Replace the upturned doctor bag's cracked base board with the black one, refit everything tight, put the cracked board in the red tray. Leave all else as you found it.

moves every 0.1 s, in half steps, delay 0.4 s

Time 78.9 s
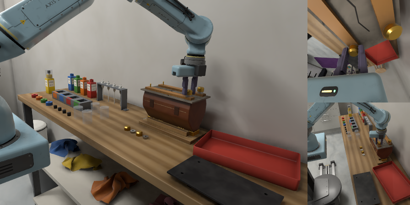C517 R537546429500600500583500555023e464461411

R488496497501384498500
R489496495500382500500
R490496493500384500500
R492496492500388500500
R495496491500390500500e512498457
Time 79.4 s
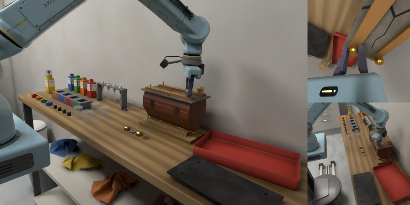C517 R534546430500600500488500599023e465459403

R496496489503390499500e512498457
R499496488503388499500e511500461
R500496489500392500500
R502496490500392500500
R504496491500394500500
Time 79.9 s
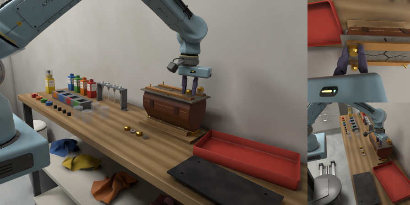C517 R532546428500600499407500537023e468457393

R506496492500394500500
R508496492502396501500
R509496495502396501500
R508496497502398501500
R510496498500404500500e517520472
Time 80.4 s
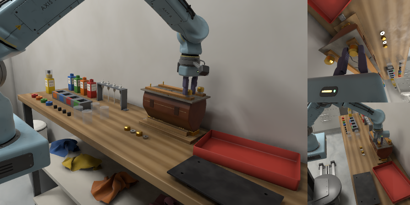C517 R532546425500600499420500439023e471459384

R505496498500438500500e512516477
R501496498502476501500
hold
hold
R499496497500506500510
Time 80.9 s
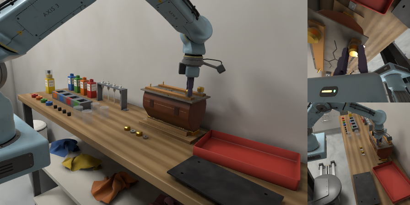C517 R535546424500600499504499400023e475463378

R497496497500518500500
R492496494500552500500
R488500497500584500500
R487502501500600500500
R487502505500602500500
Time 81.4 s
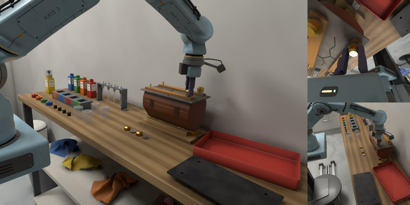C517 R535546424500600499513499401023e476464376

R490500507500602500500
R491500511500604500500
R493500512500604500500
R494500513500606500500
R496500514500606500500e490494528
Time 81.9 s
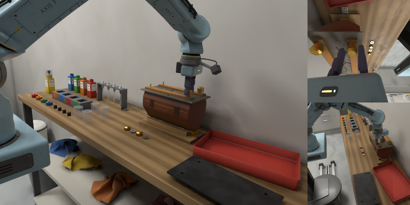C517 R533545424500600500443500418033e472460380

R500500515500608500500e492498529
R504500515500610500500e492500534
R507500514499610502500
R509500510499612502500
R511500509500614500500
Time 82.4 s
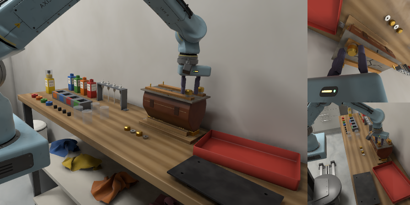C517 R531545427500600500400500503033e469457388

R514500508500616500500
R515500505499616502500
R515502500499618502500
R515500496499618502500
R514500493499616502500
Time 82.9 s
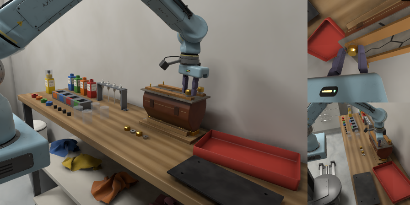C517 R533545430500600500454500589033e467458398

R513500490498618499500
R509500489500618500500
R506500487500616500500
R505502485499616502500e495508522
R502502486499616502500
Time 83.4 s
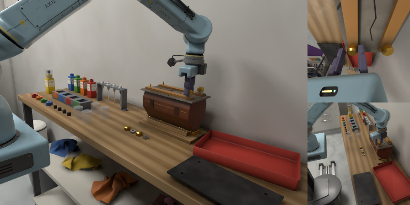C517 R537545430500600500558500581033e466461407

R498500484500618500500
R493500486500618500500
R490502487499618502500
R489502491499616502500
R487500494500616500500
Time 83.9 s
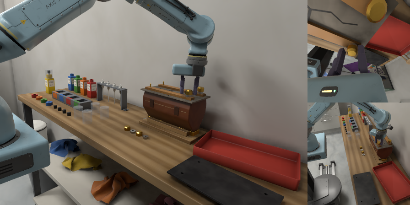C517 R538545426500600500599500484033e464463415

R486500498500616500500
R486502503499614502500
R491500505500578500500
hold
R500500500500506500500
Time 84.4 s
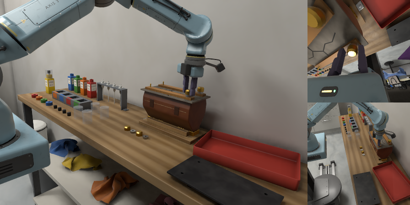C517 R536545423500600500530500404033e459465424

hold
R500500500
R500500500500498500466
R500500500500494500500
R502500501500488500500
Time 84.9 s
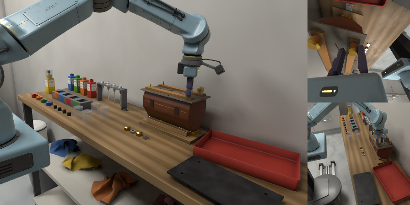C517 R534545424500600500473500404033e456468431

R504500500500454500500
R509500500500410500500
R510500502501386498500
R511500505501384498500
R510500507500382500500
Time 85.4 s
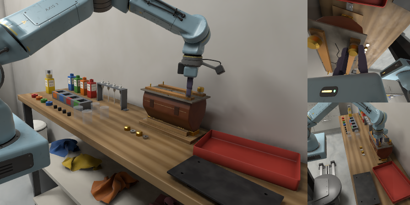C517 R534545424500600500477500403024e457468431

R508498508500384500500
R507498510500382500500
R504498511502384501500
R500498511503384499500
R497498512501384498500
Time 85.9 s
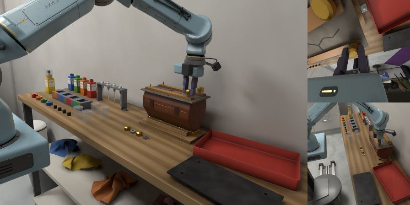C517 R537545425500600499569499427024e461464421

R495498511500382500500
R494498508500384500500
R492498508500382500500
R489498506500382500500
R488498503501384498500
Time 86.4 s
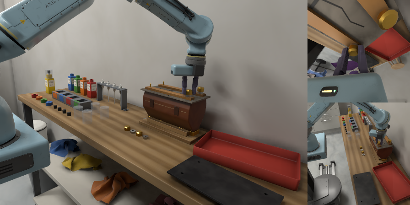C517 R537545428500600500596500529024e464461412

R488498501501384498500
R488498497500384500500
R489498495500384500500
R490498493500384500500
R491496492500386500500
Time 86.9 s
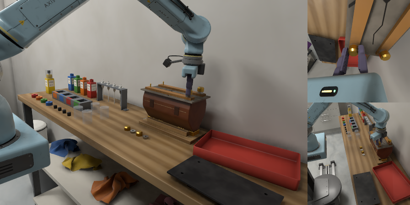C517 R535545430500600500517500599024e465459404

R493496490500388500500
R496496489500388500500e512500457
R499496488502390501500e514502458
R500496489502394501500e512504464
R502496490501394498500
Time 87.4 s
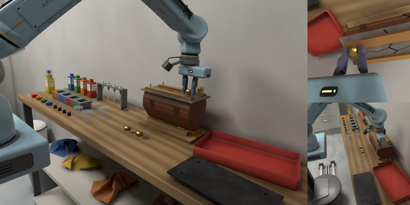C517 R532546429500600499420500560024e467457395

R504496491503394499500
R506496492502396501500
R508496492500394500500
R509496495500398500500
R509496495500398500500
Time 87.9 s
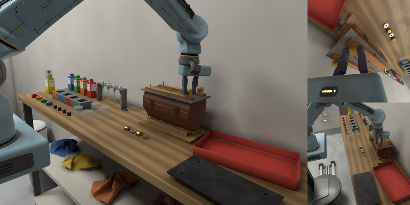C517 R532546426500600499408500462024e470458385

R510496498502398501500e517520470
R507496499502424501500e518522469
R503496499502466501500
hold
hold
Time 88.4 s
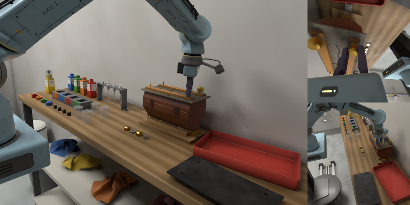C517 R534546424500600499480499402024e474462379

R499496497500506500510
R497496497500516500509
R493498495500550500500
R488502497500584500500
R486500503500600500500e486482511
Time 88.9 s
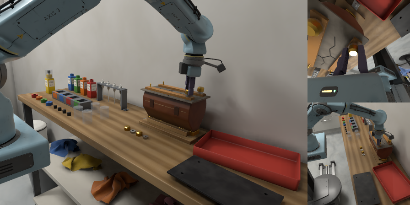C517 R535546424500600500514500401024e477465375

R487500505500604500500
R490502507500602500500
R491500511500602500500
R491500511500602500500
R494500513500602500500
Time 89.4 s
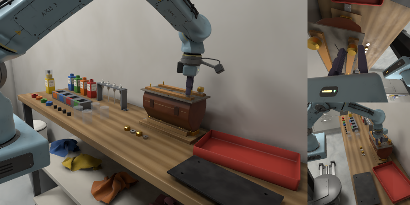C517 R533545423500600500470500405033e474462377

R498500514500606500500
R501500513500608500500
R504500515500612500500e493500532
R507498514499612502500
R509500510499612502500
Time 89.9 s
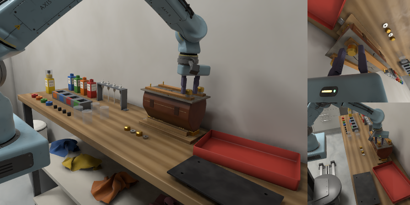C517 R531545426500600500402500481033e470458384

R511500509498614499500
R512500507498616499500
R515500505499616502500
R515502500501616503500
R514502497500616500500
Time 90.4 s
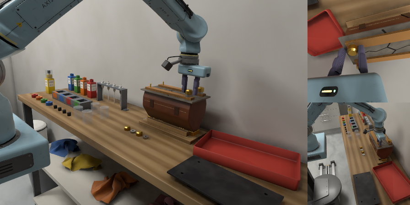C517 R532545430500600500434500575033e468458393

R513500495500616500500
R514500493500618500500e497508523
R512500488499618502500
R506500485499618502500
R504500486500616500500
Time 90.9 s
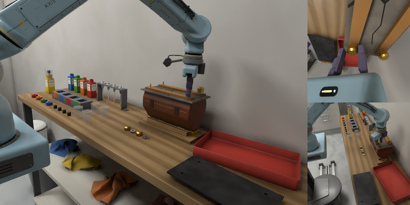C517 R536545430500600500537500593033e467460403

R500502485500616500500
R498502484499618502500
R495500487499616502500
R492500488500616500500
R488500488500618500500
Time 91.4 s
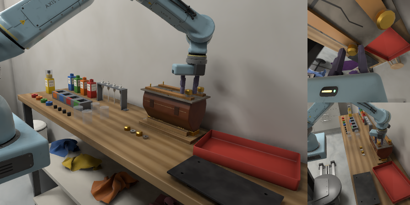C517 R538545427500600500600500508033e465461410

R486502492499616502500e482504531
R486502498499616502500
R486500503500616500500
R491500505498582499500
R495500502500536500500
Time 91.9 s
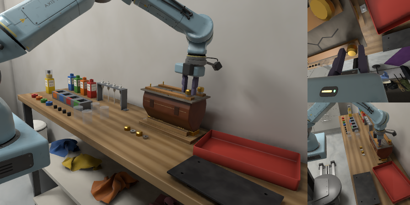C517 R537545423500600500552500414033e461463419

R500500500500506500500
hold
R500500500500498500467
R500502500500496500500
R502500501500490500500
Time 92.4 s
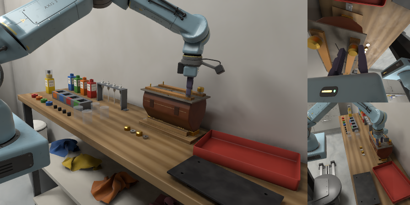C517 R534545424500600500473500404033e457465427

R504500500500466500500e504506502
R507500499500438500500
R509500500500420500500
R510500502501404498500
R511500505501390498500
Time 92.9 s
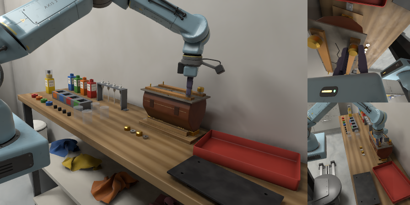C517 R534545424500600500475500403024e457465427

R510500507500382500500
R508500508500382500500
R507500510501382498500
R504498511501384498500
R501498512500382500500
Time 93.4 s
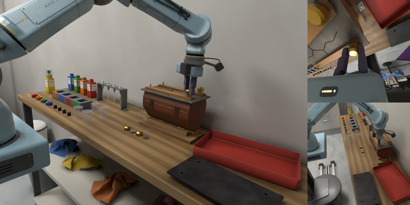C517 R536545424500600500553500415023e460463421

R499498513500382500500
R495498511500384500500
R493498510500384500500
R492498508501382498500
R489498506503382499500
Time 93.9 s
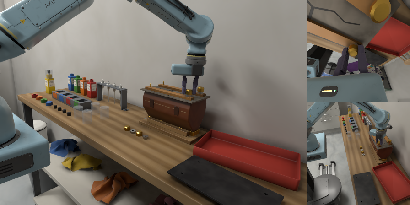C517 R538545427500600500600500498023e464461412

R488498503502384501500e508492462
R488498501500382500500e509492460
R488498497500382500500
R489498495501384498500
R490498493501386498500
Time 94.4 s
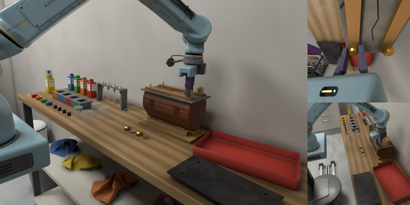C517 R536545430500600500536500593023e466459405

R491498492500388500500
R493498490500388500500
R496498489500390500500
R499498488500390500500
R500498489500392500500
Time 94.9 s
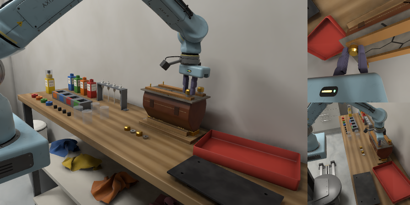C517 R533545429500600500433500574023e468458395

R503498488500392500500
R505496489502392501500
R506496492502394501500
R508496492500396500500
R509496495500398500500e515516471
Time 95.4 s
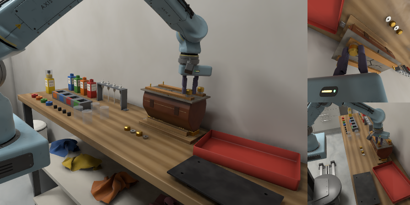C517 R532545427500600499400500490023e470458386

R511498496500398500500e526530457
R510496498500400500500e534544443
R507496499502430501500e526538455
R504496500500470500500
R500498500500494500500
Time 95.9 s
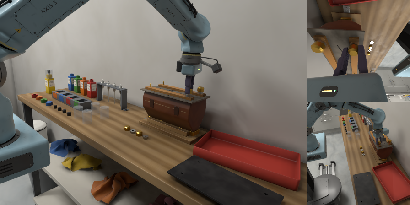C517 R534544424500600499464500407023e474461378

hold
hold
R500492500
R499482502
R489468500500508500500
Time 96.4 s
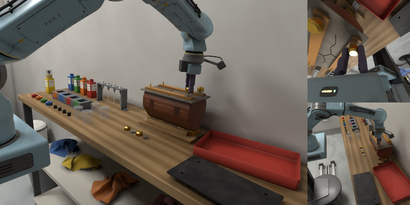C517 R535544424500600500515500401023e478468370

R474458495500518500500
R447464488500524500500
R420482483500528500500e455446469
R406502481499532502500e451448468
R401518481499534502500e452454475
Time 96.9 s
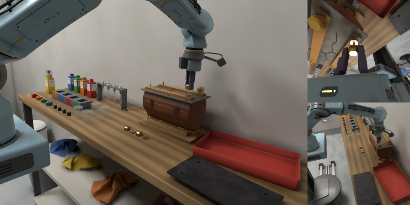C517 R534540424500600500512500401023e477466370

R417544485500536500500e467472486
R438568488500538500500e490492498
R464586493499536502500e516514507
R484594497500532500500
R494600499500532500500
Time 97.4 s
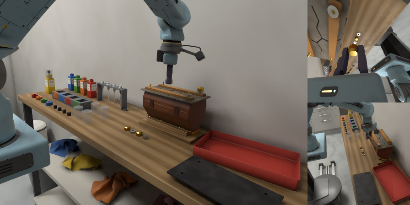C517 R516536420500600500488500401023e465452363

R497598501500530500500
R498598504501530498500
R498596504501528498500
R497580501500524500500e534546526
R498562499500518500500e527538518
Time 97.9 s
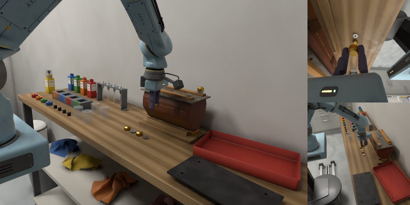C517 R504560418500600500454500411023e469456366

R500542500501510498500e518526514
R500534500
R502520501
hold
hold
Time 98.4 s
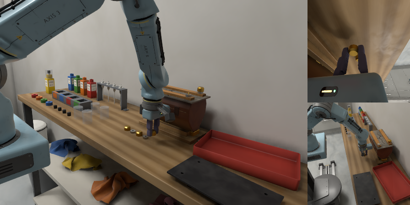C517 R503583419499600500434500425023e479468373

hold
hold
R500500500500502500510
R500500500500502500508
hold
hold
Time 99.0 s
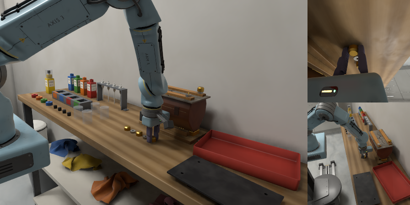C517 R503588419500600500433500426023e481471375

R498494499
R497478497
R495456496500506500500
R494430499500524500500
R494410504500542500500
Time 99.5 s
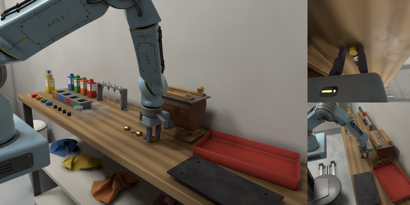C517 R503588419500600500432500426031e481471375

R495398507500552500500
R495392507499558502500
R497394507499558502500e441442494
R502394510500560500500e443450497
R519400512500564500500
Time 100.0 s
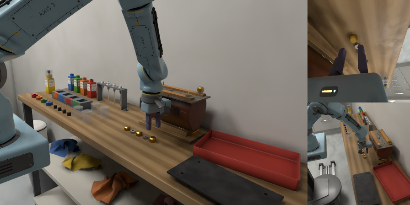C517 R502574418501600500421501439031e473461373

R540410519499568502500
R569438526499570502500
R594466530500568500500
R603492530500564500500
R594512526500558500500
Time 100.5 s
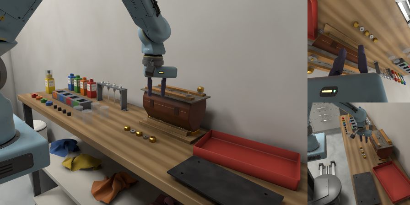C517 R503544421501600500400501492031e458446372

R568536519500552500500
R543550512500542500500
R523552503500522500500
R511542496
R502524495
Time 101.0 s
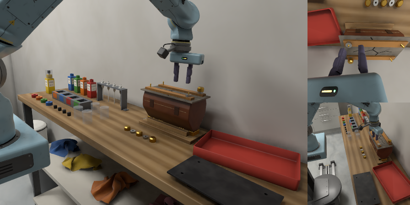C517 R526536428500600500415500552031e466453382

Re505502493
R500500500
hold
hold
hold
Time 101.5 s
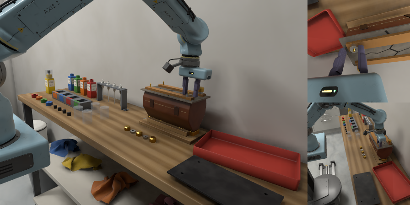C517 R533547429500600500426500567031e472461386

hold
hold
R500500500500500500468
hold
hold
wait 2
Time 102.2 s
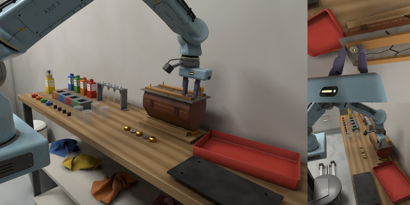C517 R533547429500600500426500567031e473461385

hold
R500492500
R500472500
R495452498500508500500
R482448492500526500500
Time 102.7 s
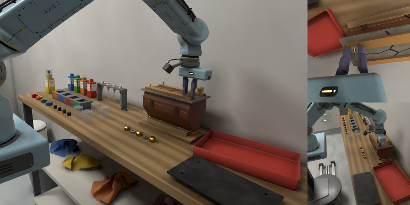C517 R533547429500600500426500567019e473461385

R464456482500544500500
R437476468500556500500
R420504458498566499500
R424538460498574499500e455462489
R442566468499578502500
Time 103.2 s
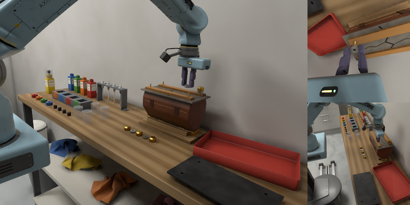C517 R530538428500600500435500576019e469456385

R469590480501574503500
R489604491500568500500
R499612497500566500500
R505608498500562500500
R507608499500560500500
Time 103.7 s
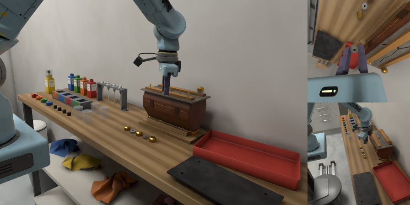C517 R513543419500600500489500599019e457445383

R505598498500556500500
R503578499500544500500
R503556499500530500500
R501540498500514500500
R501528498500504500500
